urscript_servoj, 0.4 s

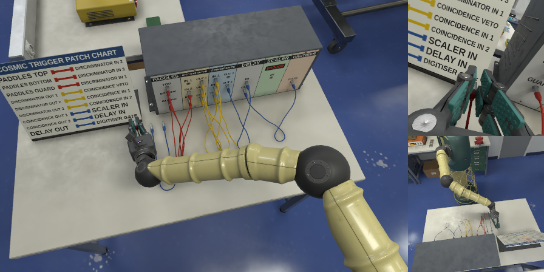R joints 98 23 53 73 25 58 114, 1092 -217 99, 88 -34 -34, -36 -93 0, 11. Torso joints 680. Camera 594 -68 989, 31 -31 -90, -67 -74 2
servoj([1.7040, 0.4050, 0.9168, 1.2826, 0.4284, 1.0146, 1.9914])
rq_move(231)
set_torso([0.680])

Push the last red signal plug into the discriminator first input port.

servoj([1.8381, 0.5183, 0.9003, 1.4371, 0.4944, 1.0818, 1.9502])
rq_move(255)
